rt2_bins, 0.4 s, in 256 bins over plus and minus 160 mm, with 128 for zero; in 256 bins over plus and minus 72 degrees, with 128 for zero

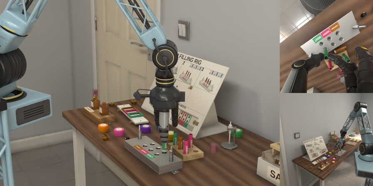R 359 -467 899, 6 3 -100, 85 52 6, 9, tips 0 -18 175, 30 97 176, 0 14 177, -30 97 176. Base. Camera -731 -1222 1452, 75 59 -30, 62 -79 0

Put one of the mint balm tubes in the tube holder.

0 128 128 120 128 128 128 255 128 128 128 128 128 128 128 128 128 128 128 128 128 128 128
